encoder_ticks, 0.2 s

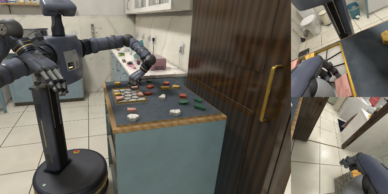R joints -28 75 71 115 87 -98 11, 367 -494 1098, 0 0 -100, 100 0 0, 96, tips 15 -12 123, 21 106 124, 4 106 125, -13 107 122, -28 104 102. L joints 100 44 -116 91 129 -88 -99, 431 240 884, -10 21 -97, 78 62 5, 29, tips 14 -16 124, 15 -75 126, 6 -45 62, -10 -43 56, -22 -42 51. Torso joints 641. Base. Camera 869 -1061 1334, -25 90 -36, 96 27 1
1730,2898,2860,3362,3033,935,2174,96,15,-12,123,21,106,124,4,106,125,-13,107,122,-28,104,102,3184,2554,729,3085,3519,1041,924,29,14,-16,124,15,-75,126,6,-45,62,-10,-43,56,-22,-42,51,641,0,0,2048

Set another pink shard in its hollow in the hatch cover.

1730,2897,2860,3362,3033,935,2173,96,15,-12,123,21,106,124,4,106,125,-13,107,122,-28,104,102,3192,2557,734,3089,3522,1031,928,33,14,-13,124,15,-79,126,6,-45,62,-11,-43,56,-22,-42,50,641,0,0,2048
